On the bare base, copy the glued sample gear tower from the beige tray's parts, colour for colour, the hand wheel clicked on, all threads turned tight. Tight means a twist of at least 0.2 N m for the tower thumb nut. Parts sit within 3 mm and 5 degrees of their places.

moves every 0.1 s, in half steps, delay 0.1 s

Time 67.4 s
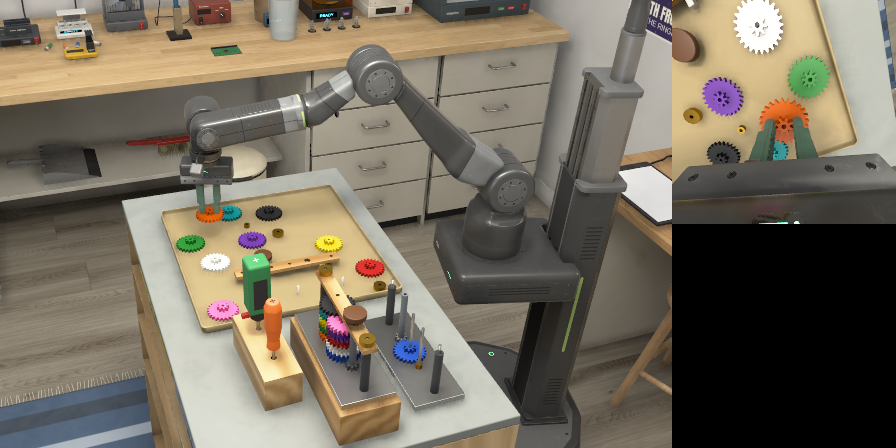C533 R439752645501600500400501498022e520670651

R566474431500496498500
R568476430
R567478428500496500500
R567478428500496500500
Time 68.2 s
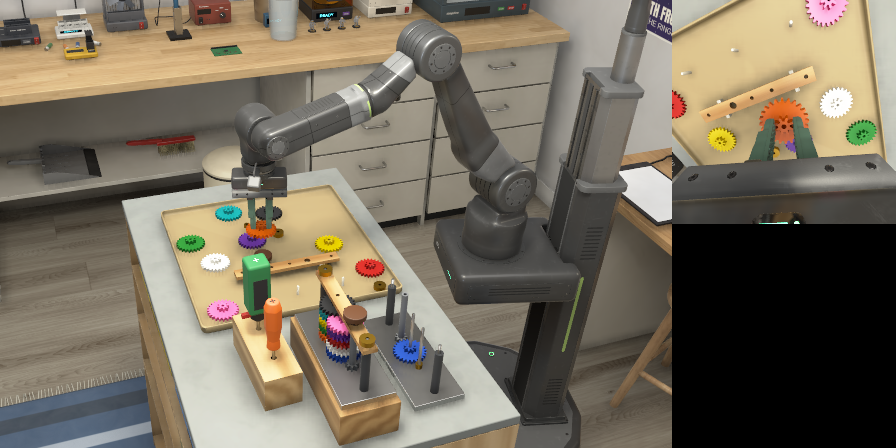C533 R470741614501600501400501492022e545653641

R567484428
R567484428500496500500
R569484430
R569484430500496498500
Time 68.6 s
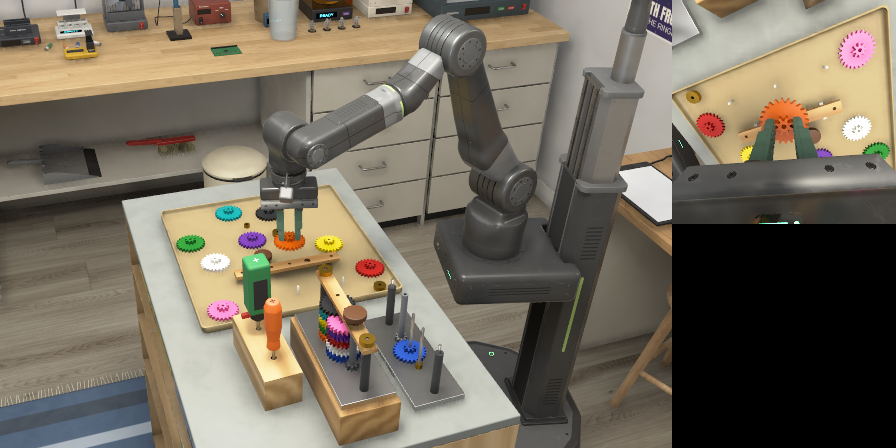C533 R486737598501600501401501489022e556648637

R569488430500496498500
R569488428
R569488428498496499500
R569490428
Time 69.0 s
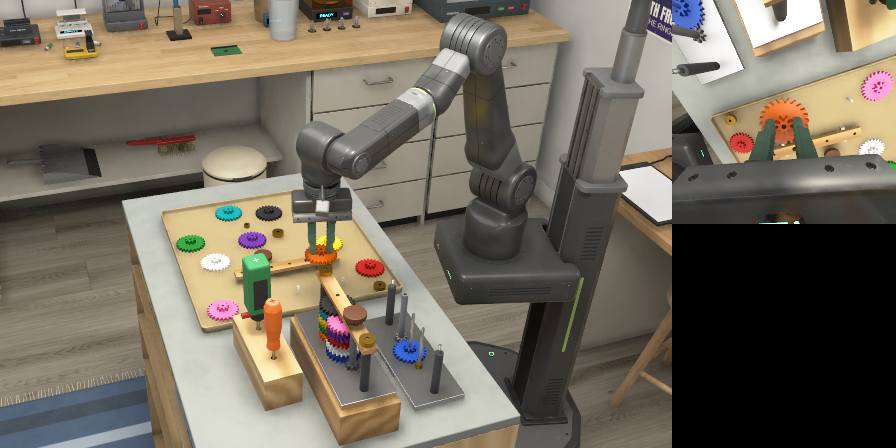C533 R503734583501600501401501487022e565646633

R569490430500496500500
R571490427500496500500
R571492427500496498500
R569496430500496498500
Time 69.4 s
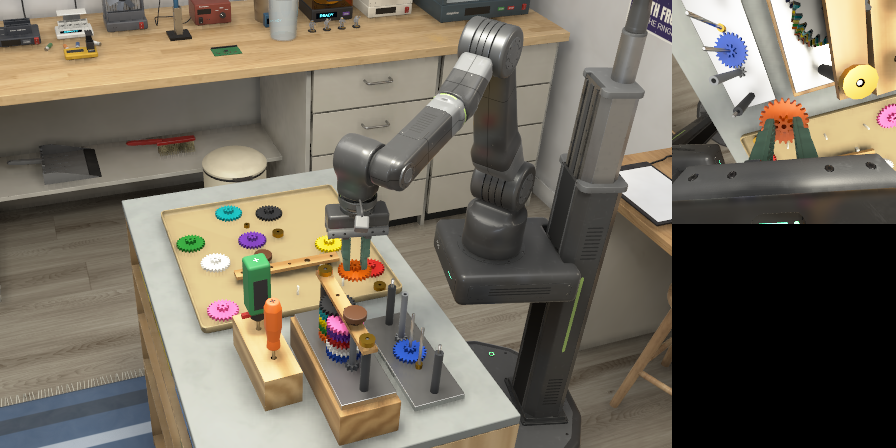C533 R519731567501600501401501484022e572646629

R569498428
R571500427500496498500
R568504430
R563508437498496500500
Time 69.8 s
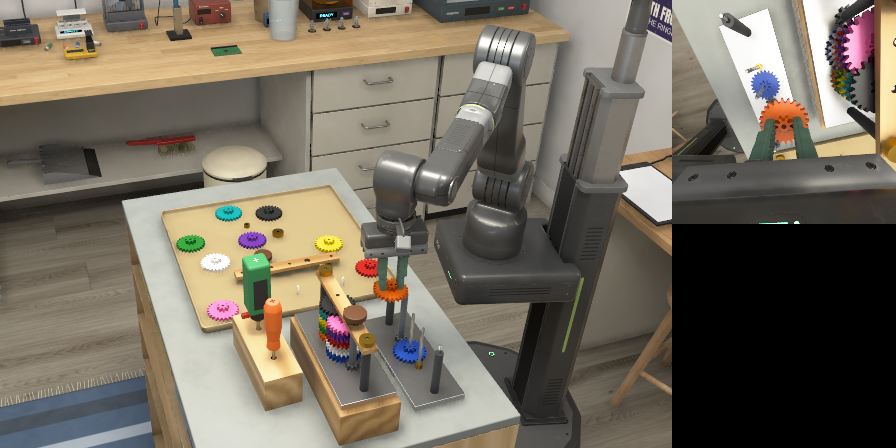C533 R535730551502600501402502481022e578647622

R548510451
R531508468
R513506485500500498500
R503504495
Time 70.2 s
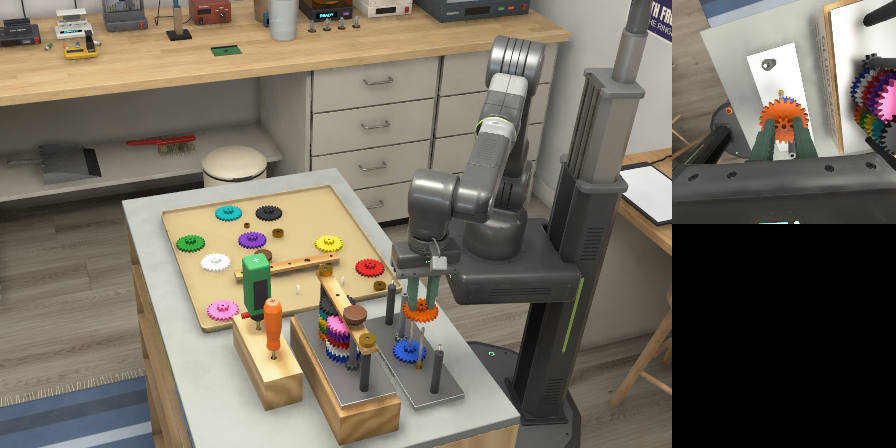C533 R547731540501600501402501480022e582649617

hold
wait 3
R499502502
R500502502
hold
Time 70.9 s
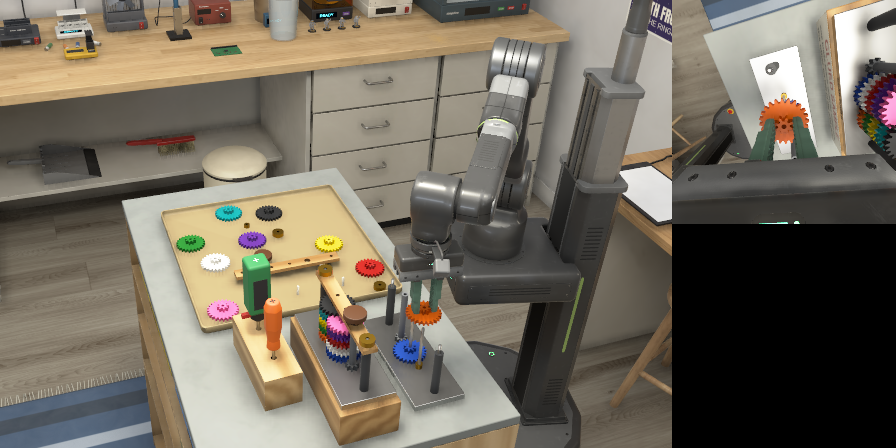C533 R547732539502600501402502480022e582650617

hold
hold
R498518500
R499532502500500502500
R499536502
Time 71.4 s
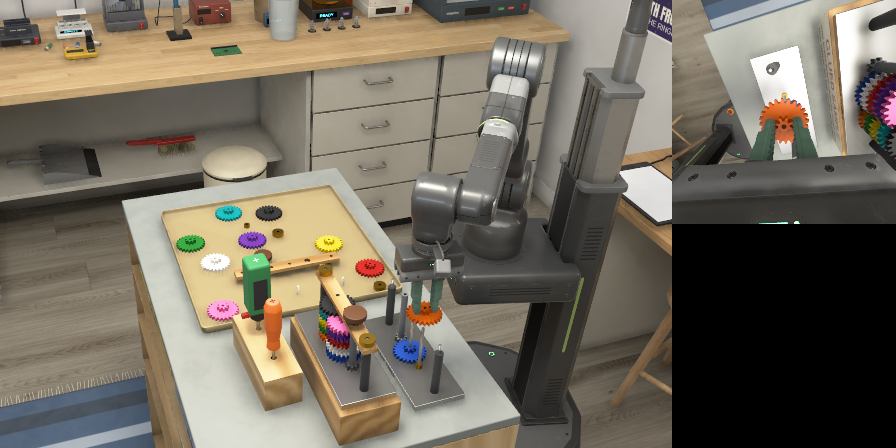C533 R548733539502600501402502480022e582650616

R498530500
R498524500
R498518500
R498510500
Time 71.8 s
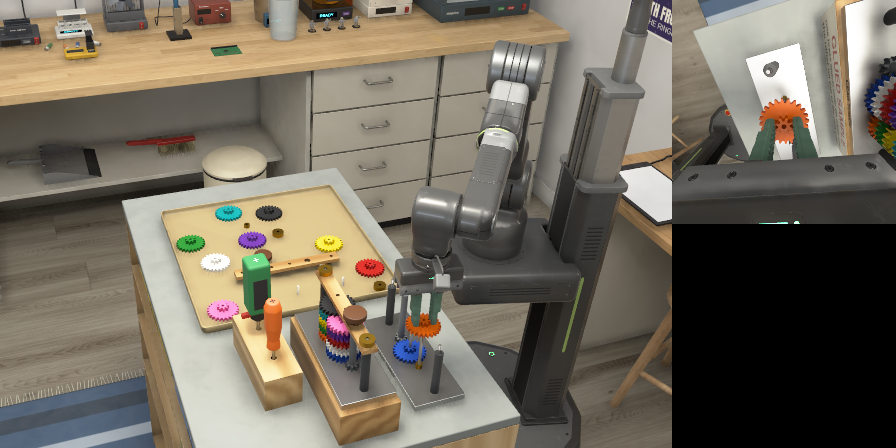C533 R548740539501600501402501480022e582651615

hold
hold
R498520500
R498542500
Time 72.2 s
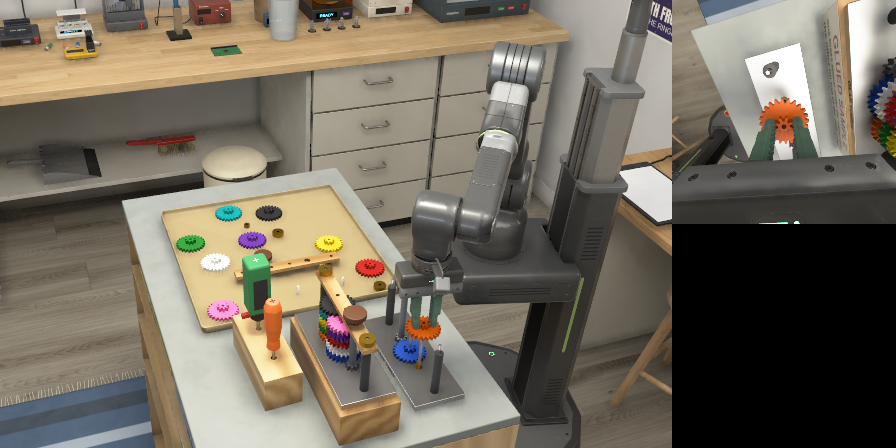C533 R548741539501600501402501480022e582651615

R499564502
R499574502
R499562502
R499546502
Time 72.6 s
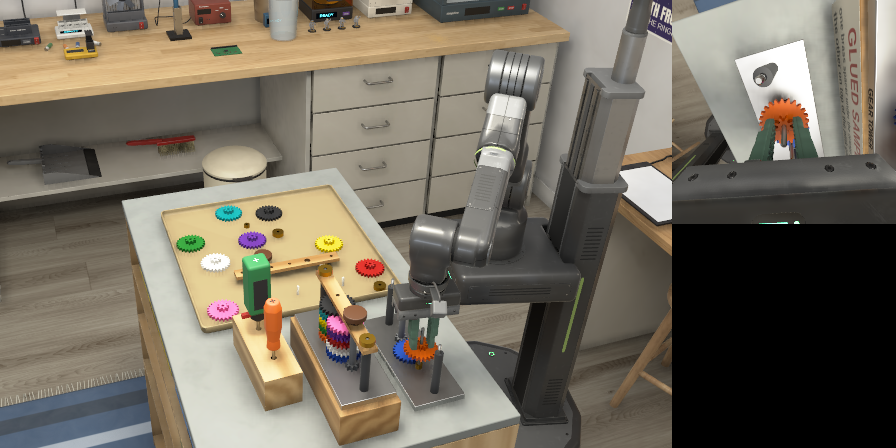C533 R548755539500600501402501480022e581654611

R499534502
R499526502
R499514502
hold
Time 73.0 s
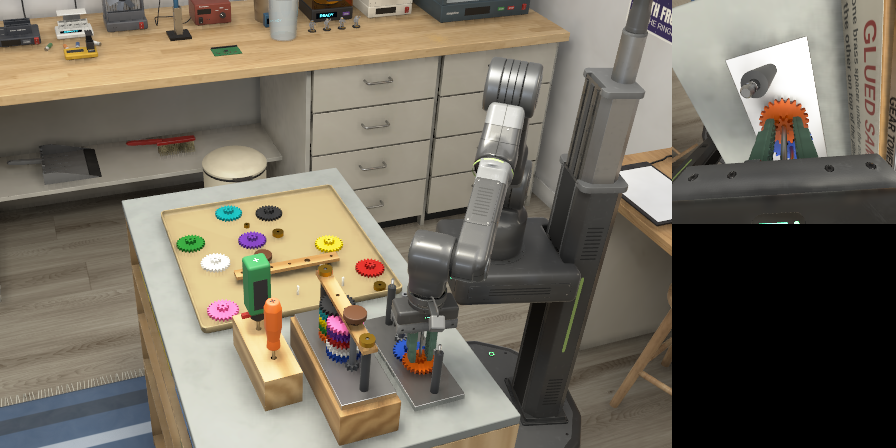C533 R548761539500600500402501480022e580656608

hold
R499502502502500500515
hold
hold
hold
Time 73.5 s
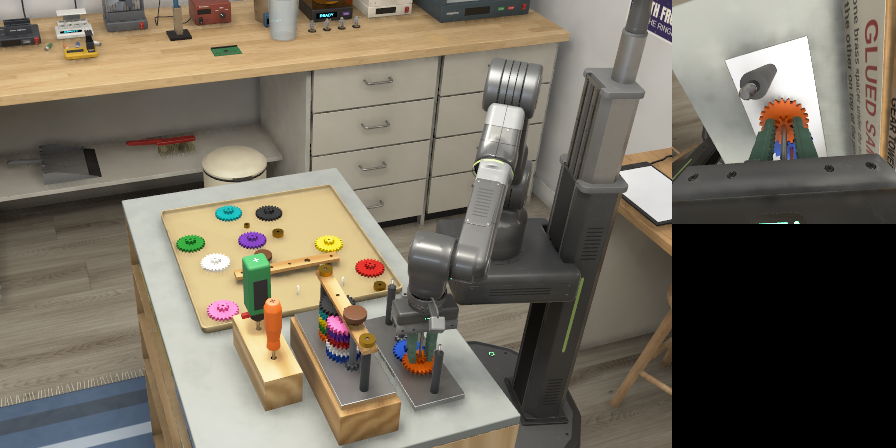C533 R548761539500600501402501480022e580656607

hold
hold
R498490499
R498470500
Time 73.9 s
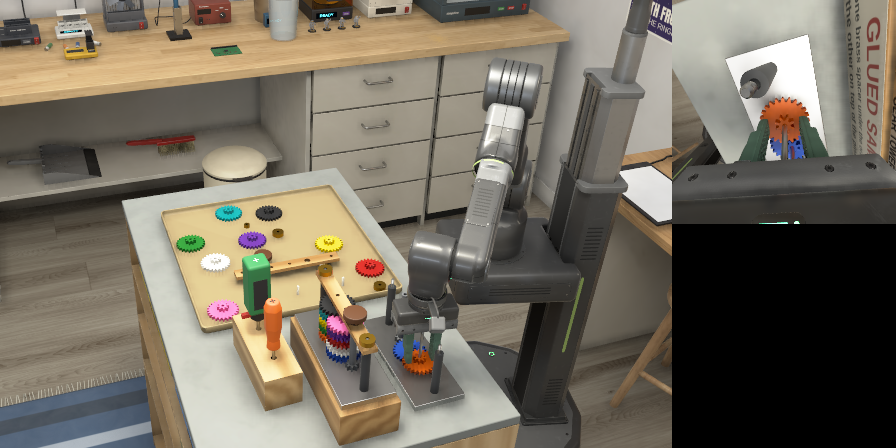C533 R548761540501600501402501480037e580656607

R498444500
R496420501
R493410504
R486418512
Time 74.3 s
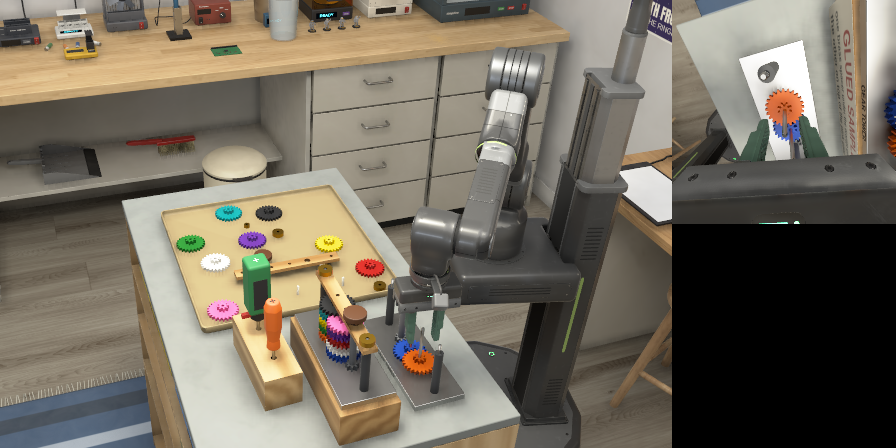C533 R548746540500600501402501480037e581653612

R470434530500498498500
R449450553
R433466572
R426482576
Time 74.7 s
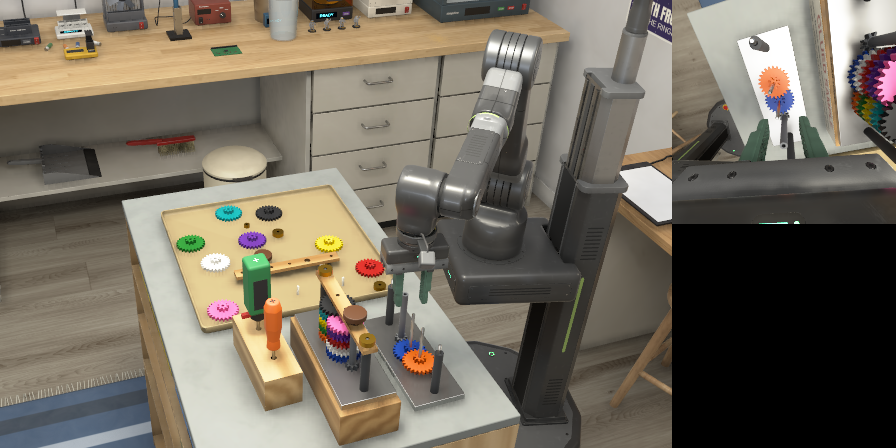C533 R540732548501600500402501479037e580648620

R423494574502498500500
R421502573
R419506573500498502500
R418510571
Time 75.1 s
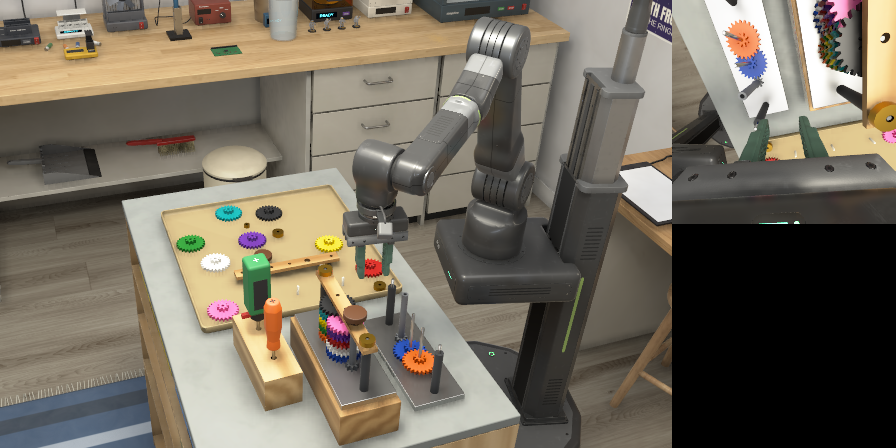C533 R523731565501600501403502478037e575645628

R417514567
R415520566
R415524566500498500500
R415526564
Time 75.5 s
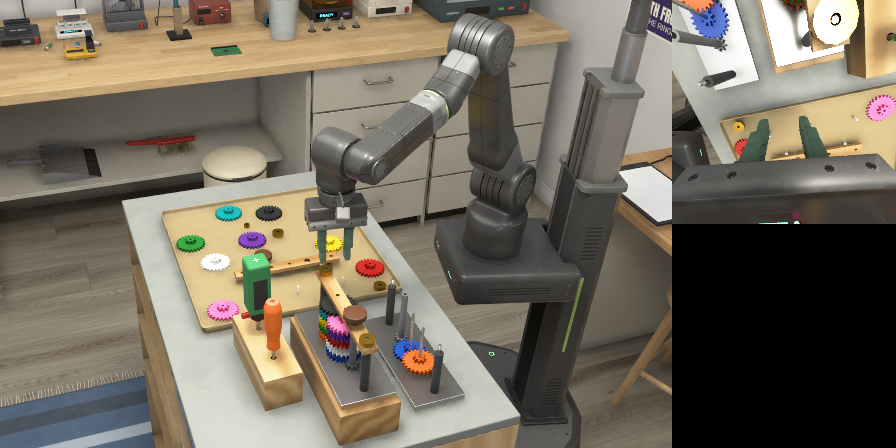C533 R505734580501600501403501477037e567646632

R414528560
R413530558
R413532558502498500500
R413534556
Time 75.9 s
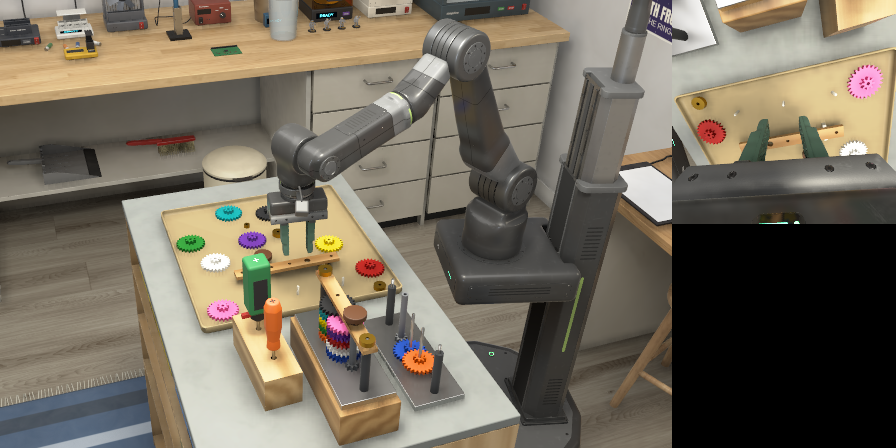C533 R486740594501600500403501476037e556649634

R412536554500498502500
R412538554
R410538553
R409540551500498500500
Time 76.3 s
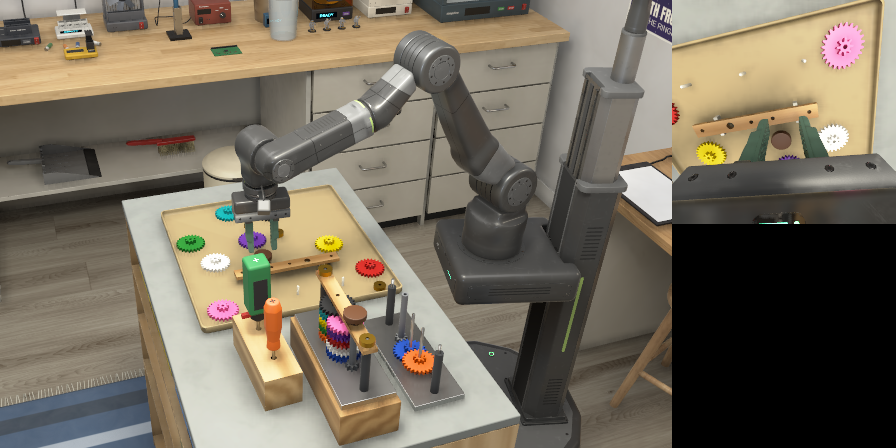C533 R468748606501600501403501475037e543657635

R413542548
R414542543
R424538537
R445530528
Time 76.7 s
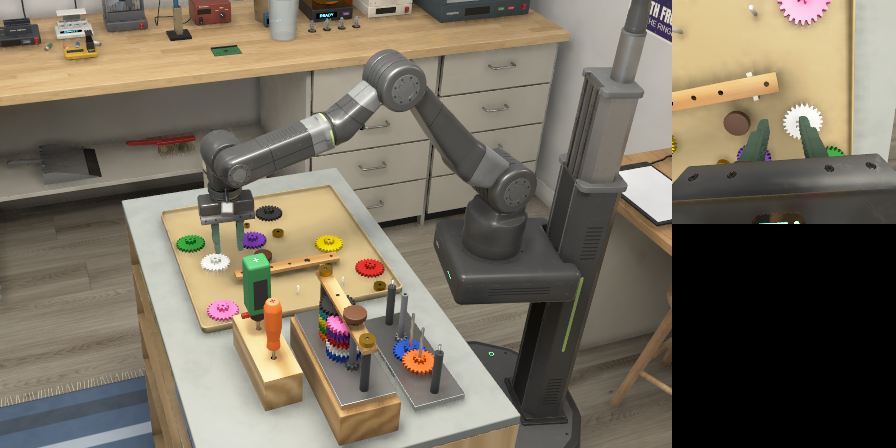C533 R449757616501600501404502474037e528668636

R466518514
R483508506
hold
hold
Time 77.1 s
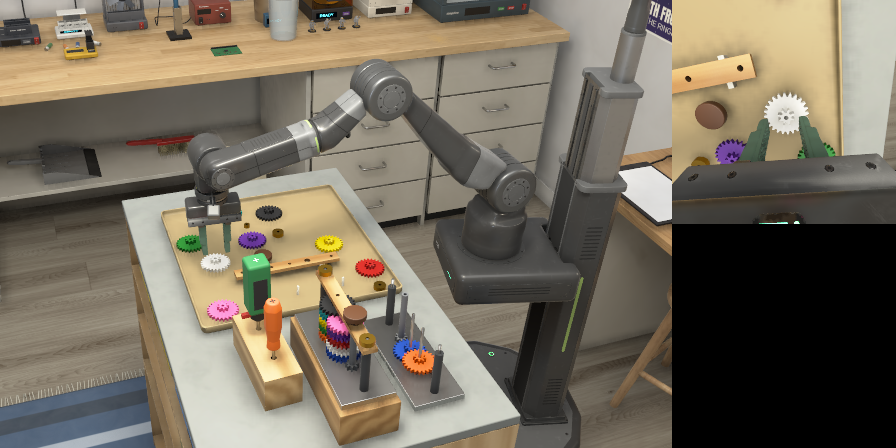C533 R444760619501600501404501474037e522674637

hold
R493514498500498500500
R493526496
R493530496
R494524499
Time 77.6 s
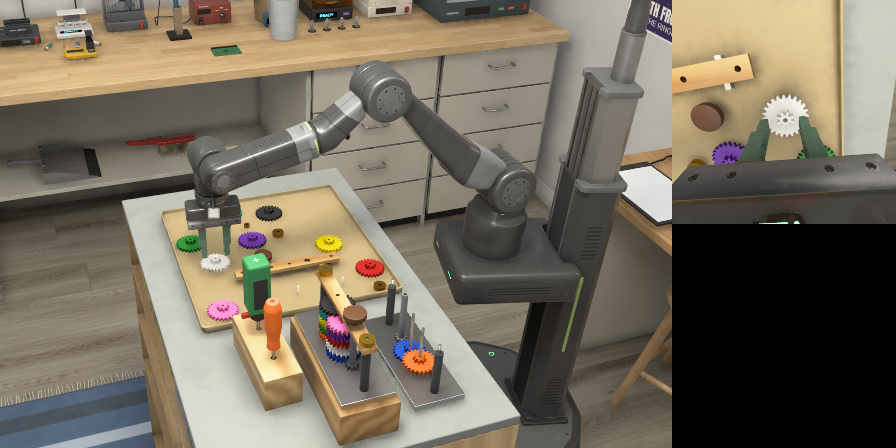C533 R443762619501600501404501473037e521675637

R496514501498500500500
hold
hold
hold
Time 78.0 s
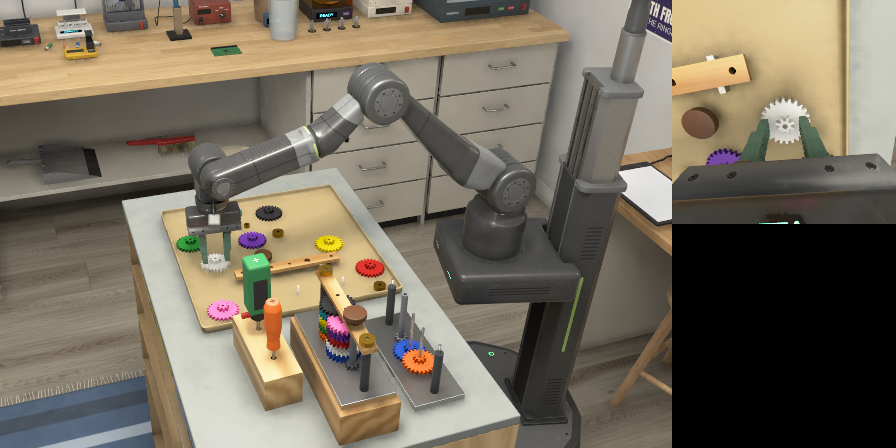C533 R443766618501600500404501473037e521675637

hold
hold
R493502498
hold
R494504499
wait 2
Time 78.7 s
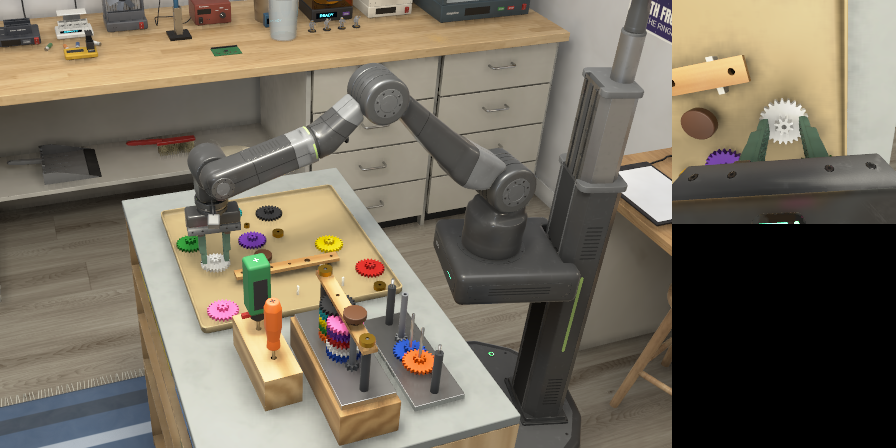C533 R443766618501600500404501473037e520676636

hold
R496502499500500500464
hold
hold
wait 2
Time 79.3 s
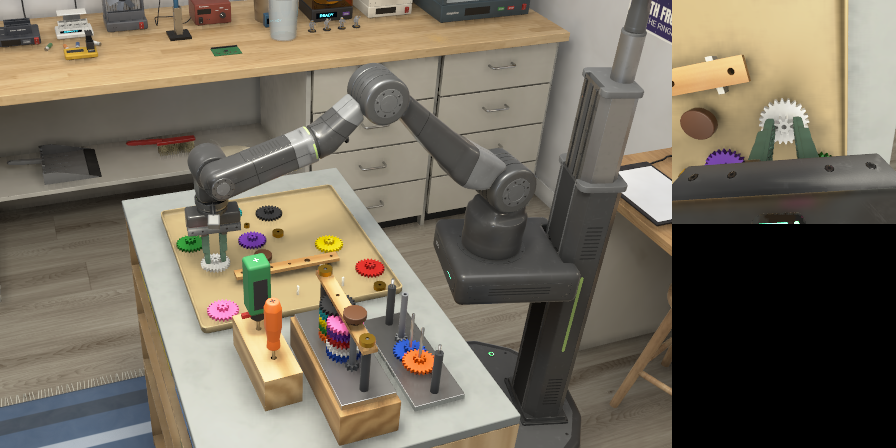C533 R443766618500600500404501473022e521676636

hold
R496492499
R498474499
R512458491500502500500
R538448479
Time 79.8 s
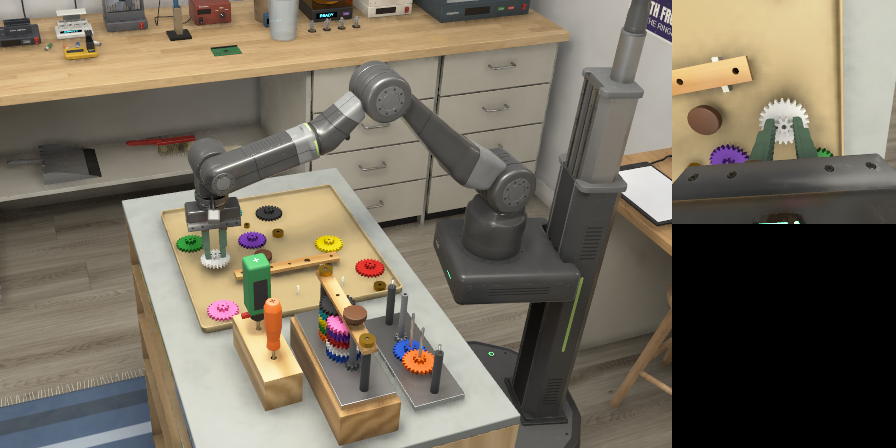C533 R444761618500600500404500473021e521674637

R560448467
R573454460501502498500
R578460455
R579464452500502500500
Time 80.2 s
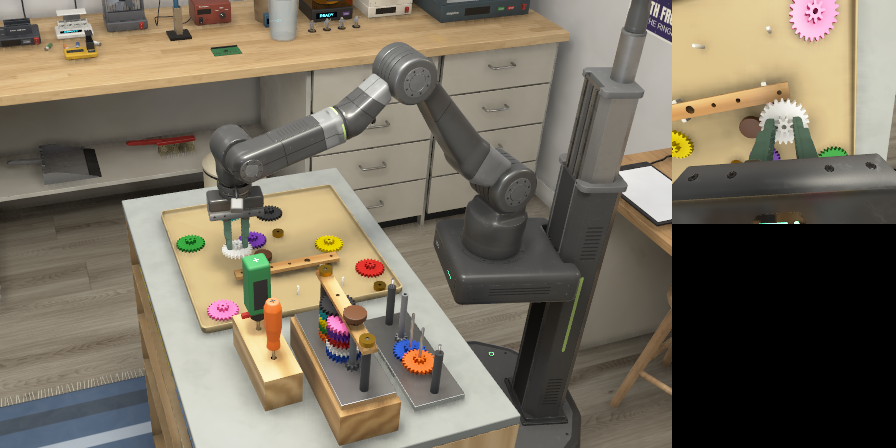C533 R458750610500600501403501475021e533664636

R581468454
R583470453500502498500
R583472451500504498500
R582474449
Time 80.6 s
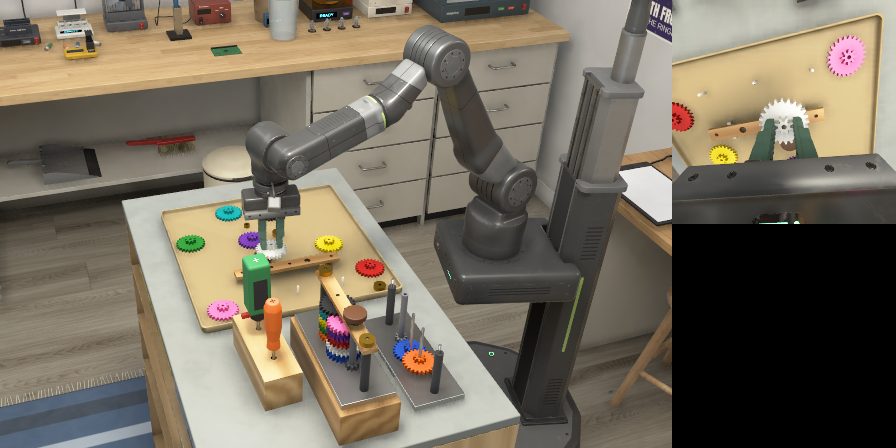C533 R477743600500600501403500476021e547654635

R584476449500502498500
R584478449500502498500
R582480447500502498500
R581482445500502498500
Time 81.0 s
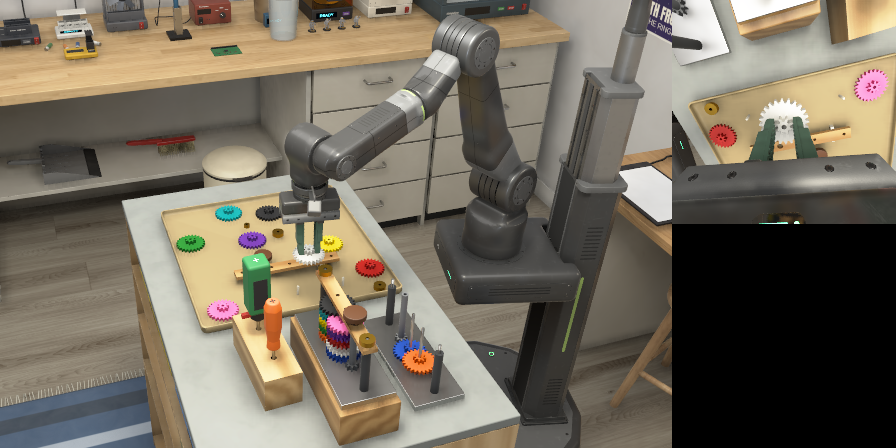C533 R497737588500600501402500478021e560647634

R581482445
R583484445500502500500
R581486442
R580488440500502498500
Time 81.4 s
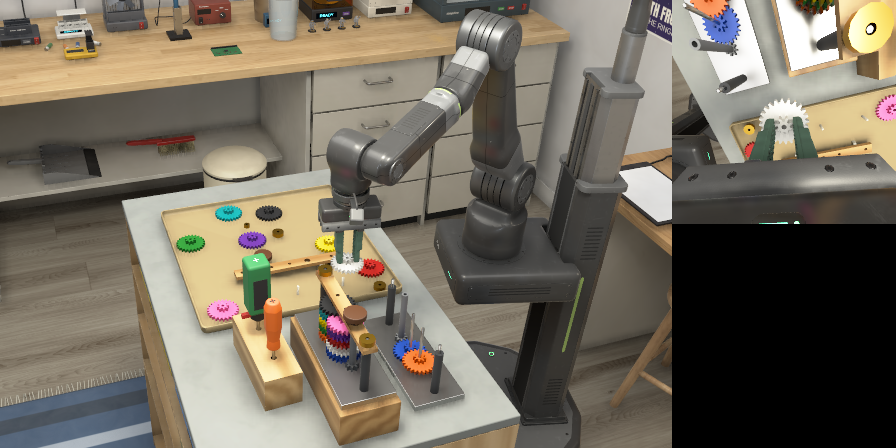C533 R516733576500600501402500480021e571644634

R578490438
R577494434500502498500
R572498431498504499500
R565504429
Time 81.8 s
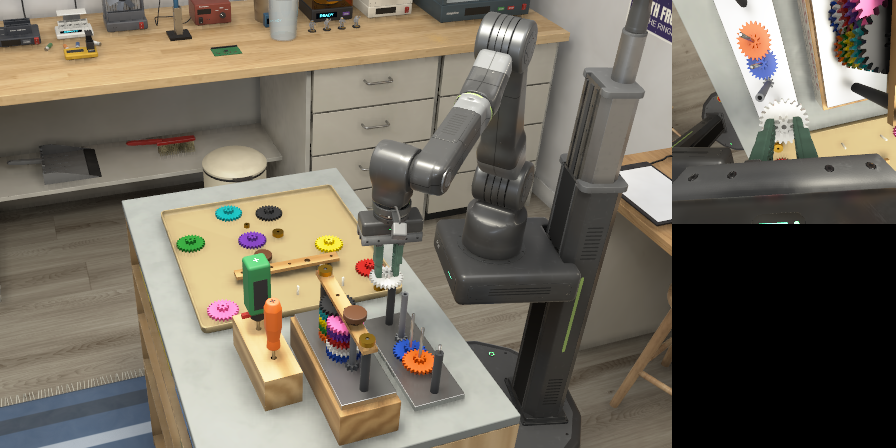C533 R534731562500600501402500481021e578643631

R549508437
R530512452500500500500
R513510470
R503504487
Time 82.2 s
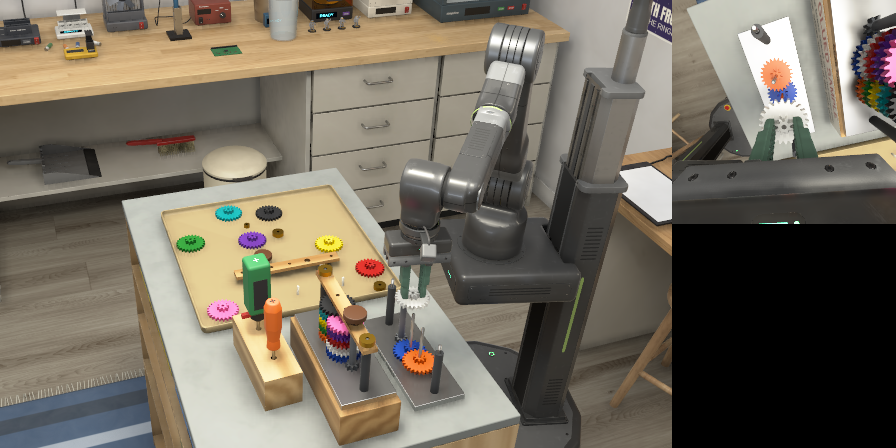C533 R544733549500600501402500482021e582646624

hold
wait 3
R500502500
hold
R498502500
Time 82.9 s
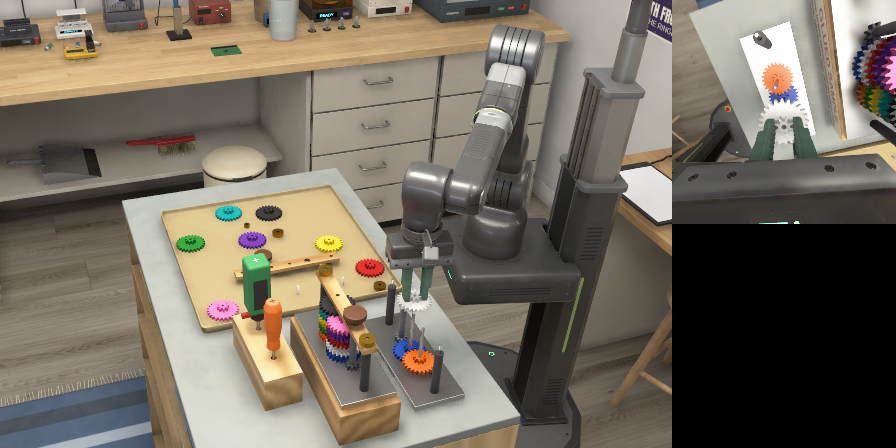C533 R544733548500600500402500482021e582646623

hold
hold
R498516500
R498530500
R498532500
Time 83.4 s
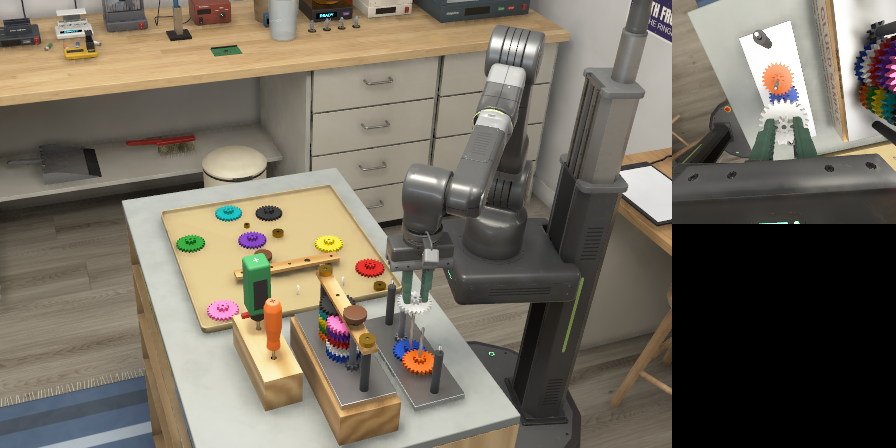C533 R544735549500600500402500482021e582646623

R498526500
R498520500
R498516500
hold
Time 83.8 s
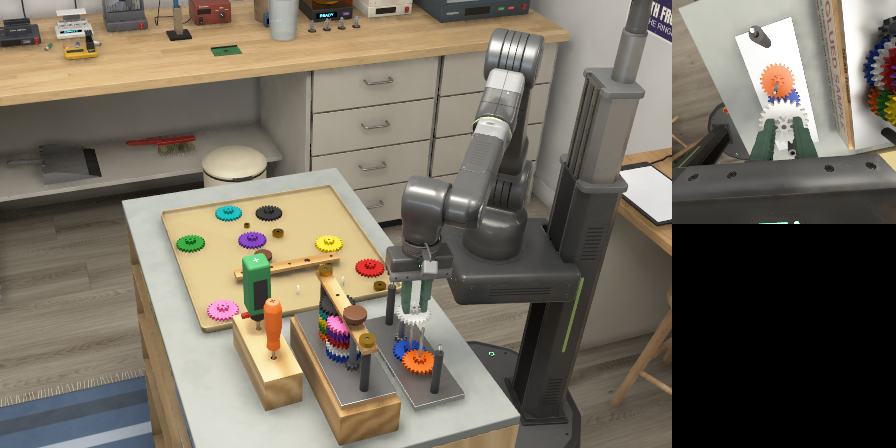C533 R544740549500600500402500482021e581647621

R496504501
hold
hold
R498518500
R498538500
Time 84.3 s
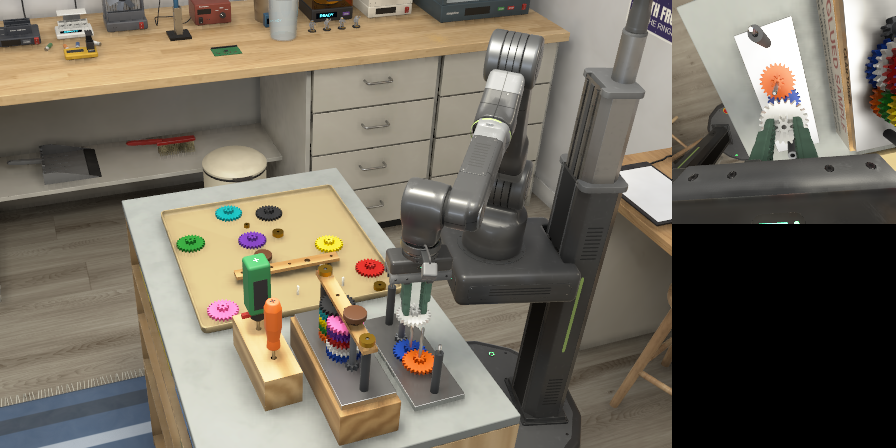C533 R544741548500600500402500482021e581647621

R498558500
R498566500
R498556500
R498542500
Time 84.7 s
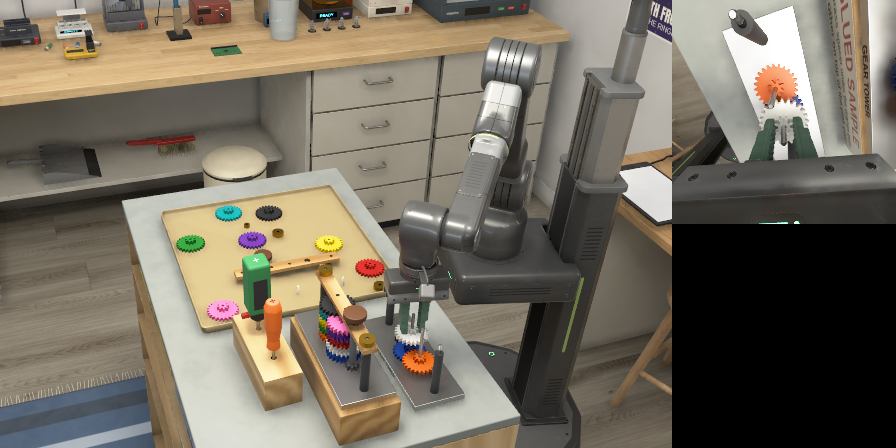C533 R544753548500600500402500482021e580650617

R498528500
R499522502
hold
hold
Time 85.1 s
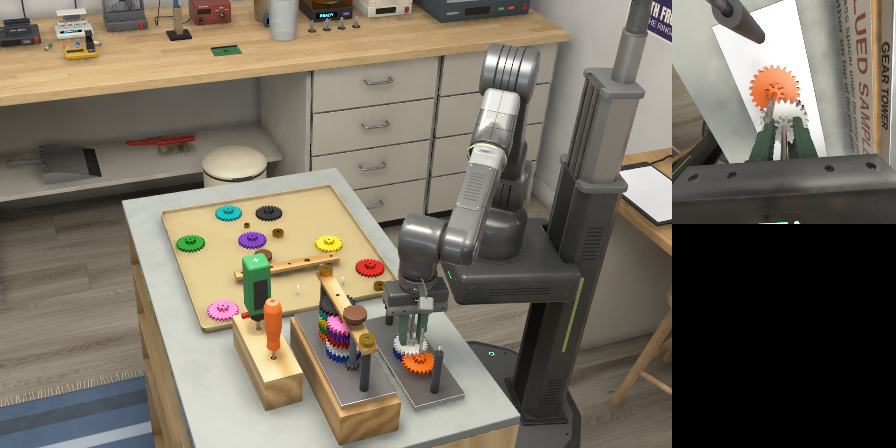C533 R544759548500600500402500482021e579652614

hold
R498502500500502500515
hold
hold
hold
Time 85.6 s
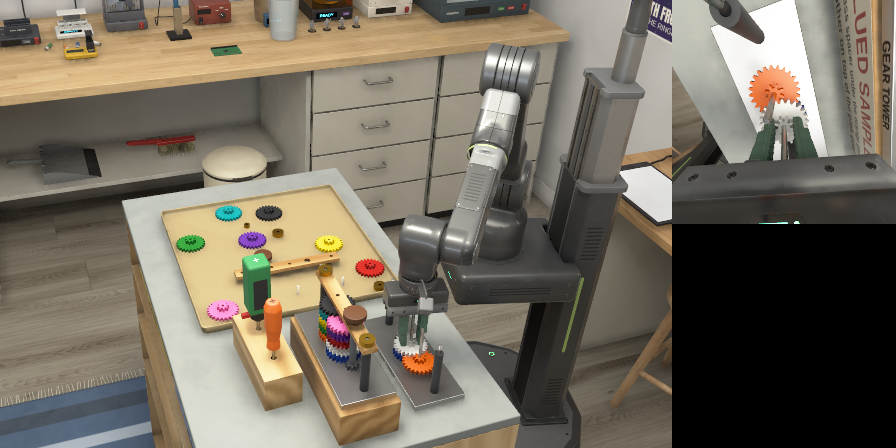C533 R544759548500600500401500483021e579652614

hold
R496502501
R496490501
R498470500
R498444500
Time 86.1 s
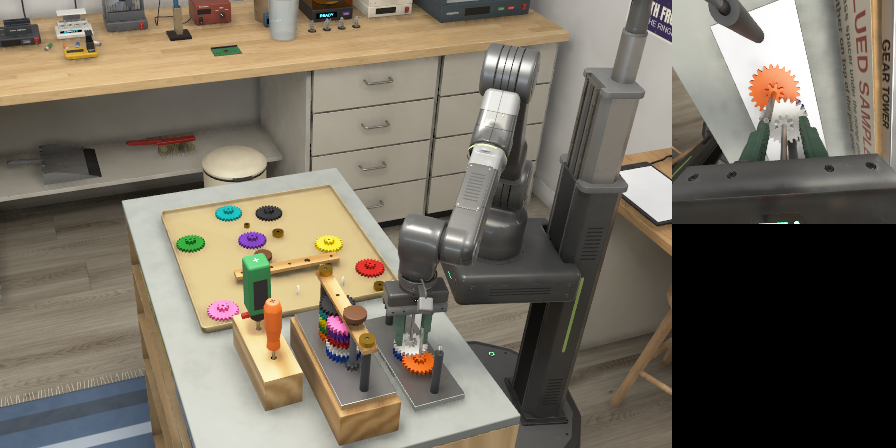C533 R544758549500600500401500483036e579652614

R498422500
R489416505
R477428514
R456448531
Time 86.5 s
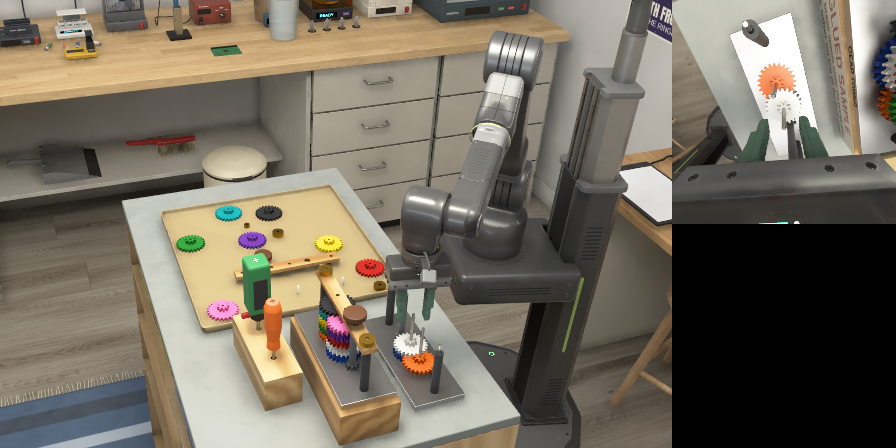C533 R544742549500600500401500483036e581647621

R432464549
R416480559
R412490562502502500500
R413498564
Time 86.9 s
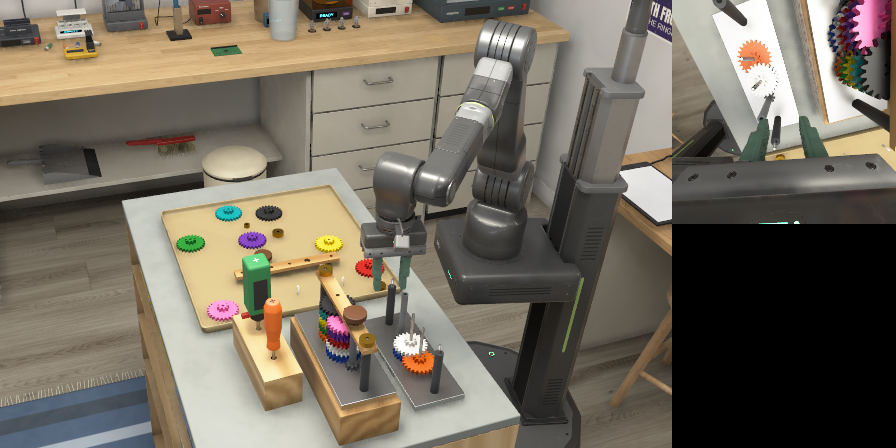C533 R530733559500600500401500483036e577645627

R413502564
R411506565
R411508565500502500500
R413510564
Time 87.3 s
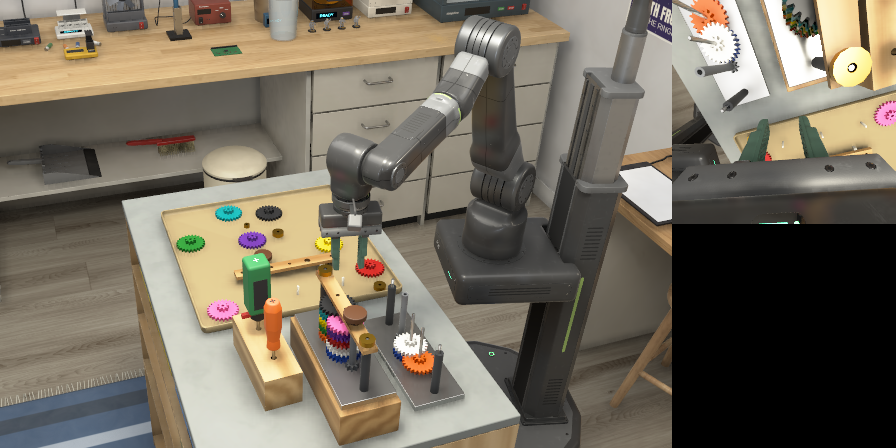C533 R511733573501600500401501484036e569646631

R413512564
R413514564
R411516565500502502500
R413518564
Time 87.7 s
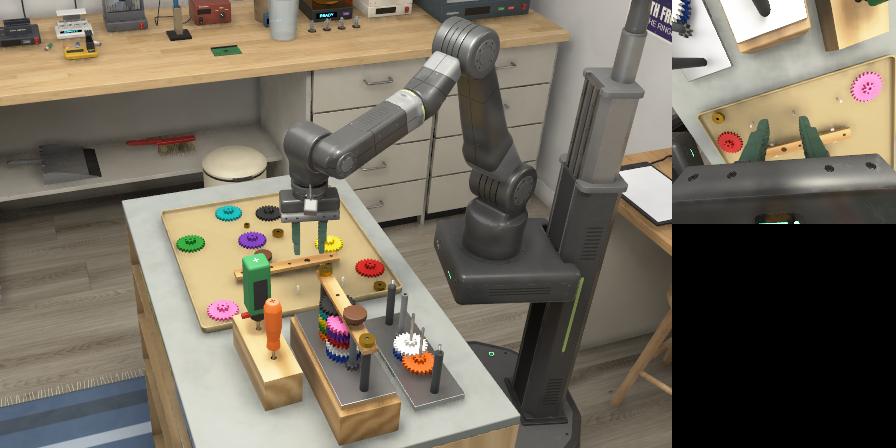C533 R492735587501600500401501485036e559648633

R412518562
R412520562500502500500
R413522564
R413524564
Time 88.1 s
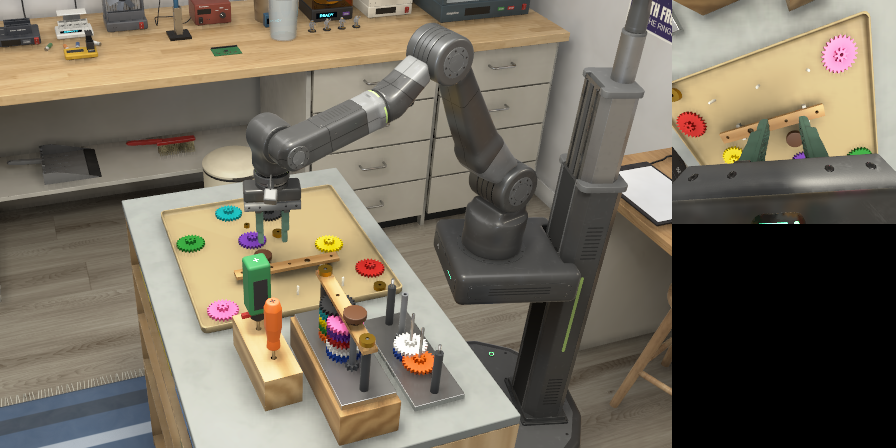C533 R473739601501600500401501486036e547654636

R412524562
R412526562500502500500
R412528562
R412530562
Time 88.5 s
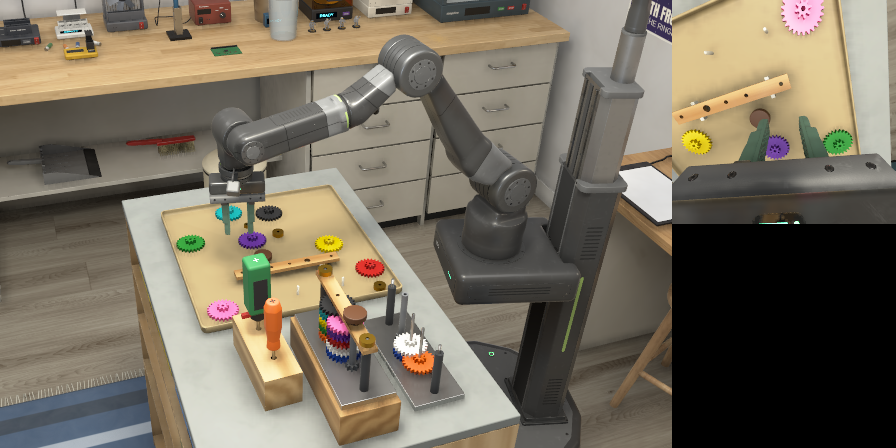C533 R455744616501600500401501487036e533662639

R412534560502502501500
R415538557
R419544555
R433544545
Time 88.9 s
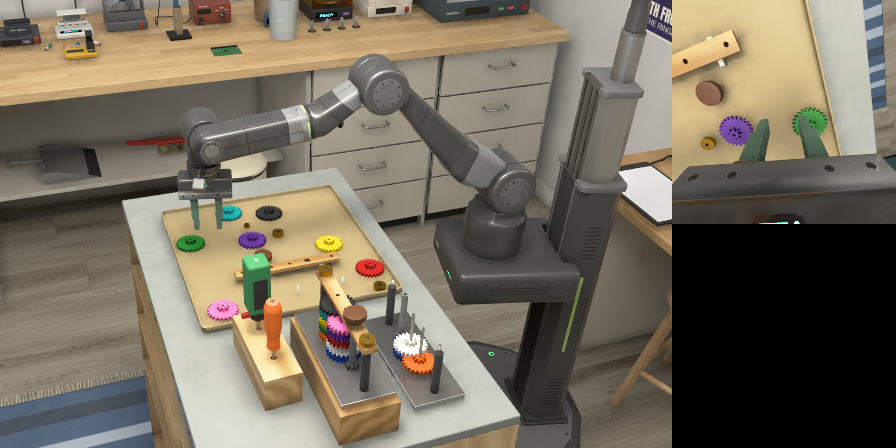C533 R437751629501600501401501488036e519675642

R456540529
R474528512
hold
R492504500
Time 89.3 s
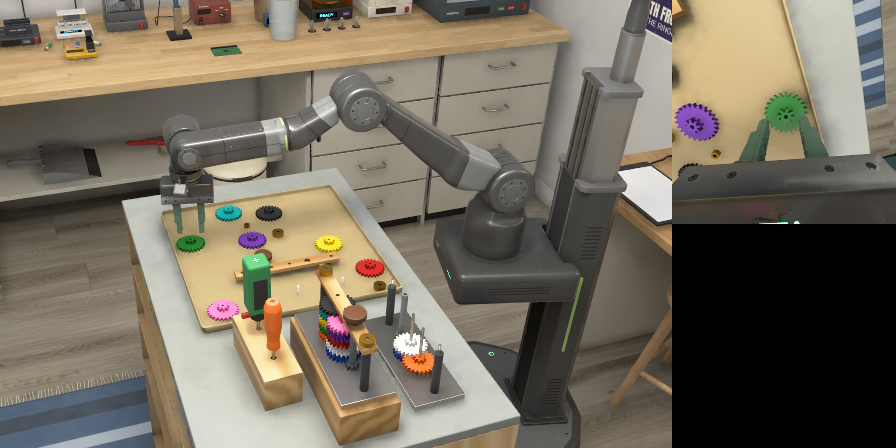C533 R427759636501600501401501488036e511685645

hold
hold
R494504499500496500500
R495506497498490500500
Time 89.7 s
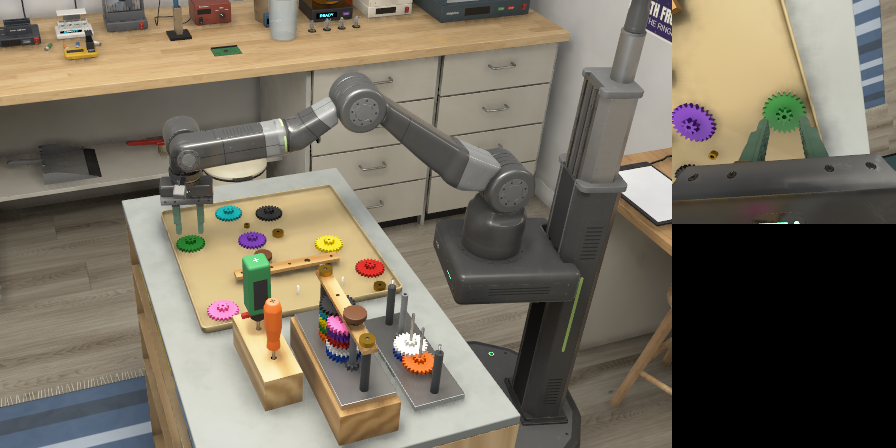C533 R427760636500600501401500488036e511685645

R493510498498482500500
R493512498500478500500
R493516498500482500500
R493518498500488500500
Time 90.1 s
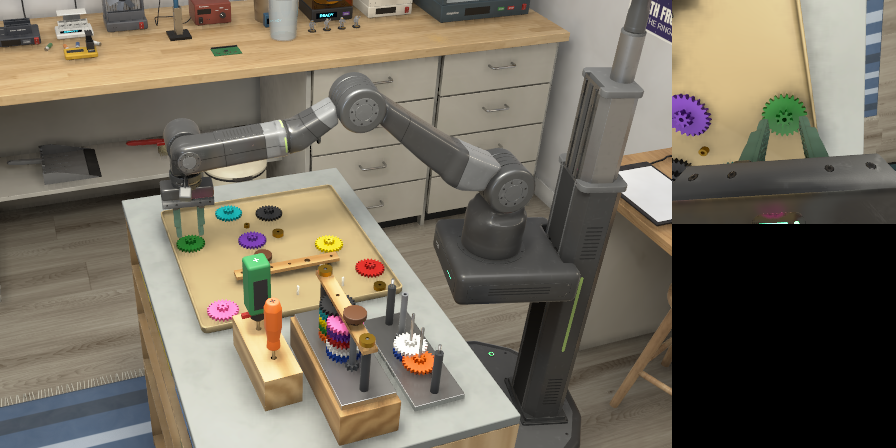C533 R427762636500600500403500475036e511685645

R494520499500494498500
R494522499
R494516499
hold
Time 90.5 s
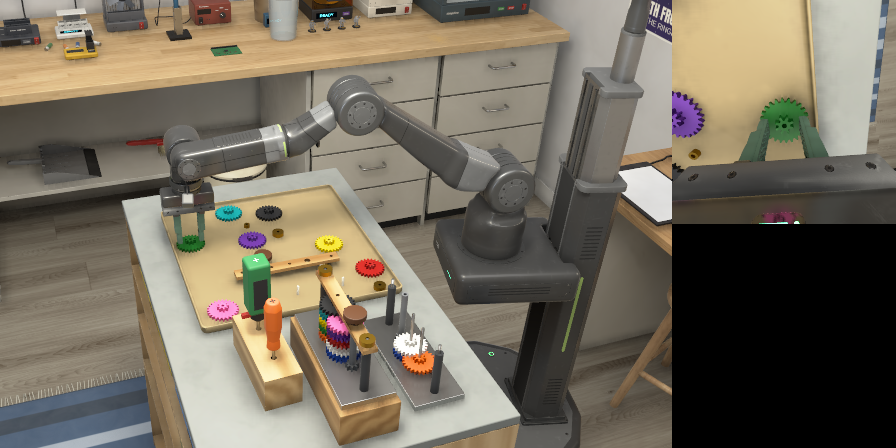C533 R427766636501600500404501471036e510686645

hold
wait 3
R492502500
hold
hold
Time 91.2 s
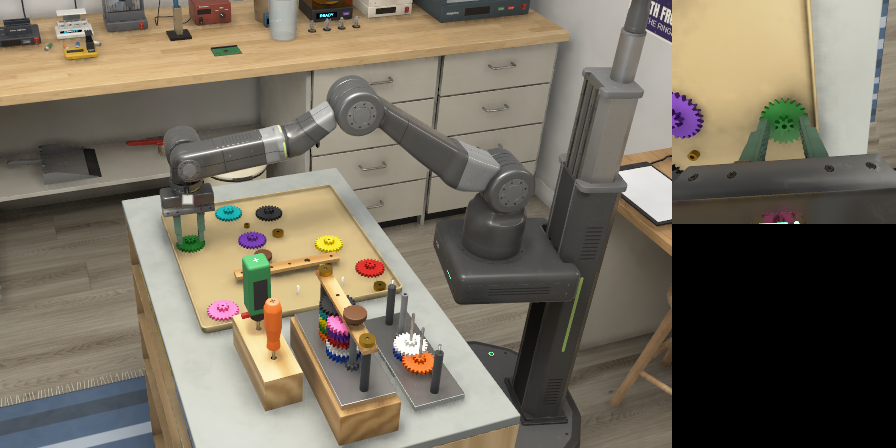C533 R427766636500600500404500471036e510687645

hold
R493502498500498500464
hold
hold
hold
